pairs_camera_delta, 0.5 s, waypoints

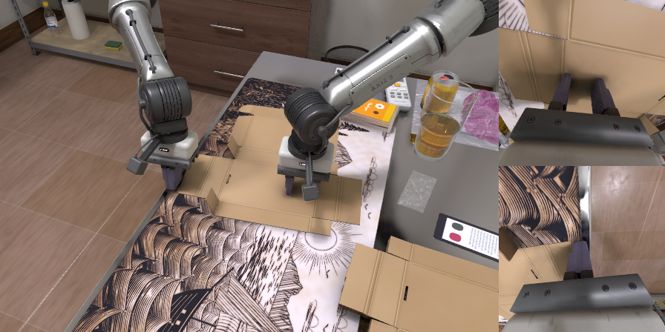R -152 27 815, -3 82 57, -97 -16 17, 0. L 104 41 801, 1 72 70, -97 -15 17, 36. Base. Camera 605, 0 -72 -70

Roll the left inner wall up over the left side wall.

R: position x=+8 y=+2 z=+1 rotation rx=-0.1 ry=+0.0 rz=+0.1 grip=+1 | L: position x=+1 y=+4 z=+7 rotation rx=+0.1 ry=+0.0 rz=+0.0 grip=+1 | base forward=+0 left=+0 turn_left=+0.0
